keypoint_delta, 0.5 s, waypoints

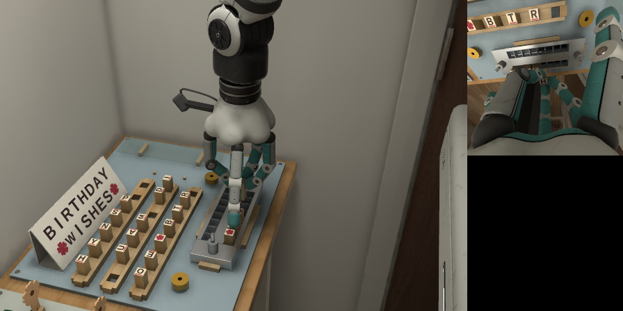R 10 510 676, 0 100 0, 98 0 22, 11, tips 0 -13 146, 102 -33 138, 7 10 146, -9 13 146, -102 -33 138. Base. Camera 597, 0 57 82, 100 0 0

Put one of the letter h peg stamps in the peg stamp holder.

R502507499512499502491499495t500503499i500500500m498499499r502497498l499500500 B500500500
